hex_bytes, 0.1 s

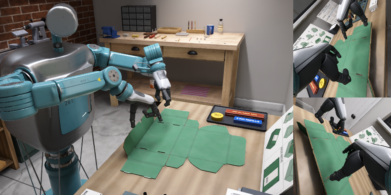R -17 461 838, 10 99 1, 97 -10 22, 61, tips 16 -4 124, 15 99 126, 6 44 74. L 49 460 979, 2 100 -3, -40 3 92, 30, tips 16 -16 107, 16 -78 109, 6 -43 74. Base. Camera 563, -2 40 92, 100 4 0

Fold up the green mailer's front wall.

76A7FA82E85581C74B5C780080080080080080080080080087D81880083E7EE76DC3B80080080080380A7DA800800800800800800
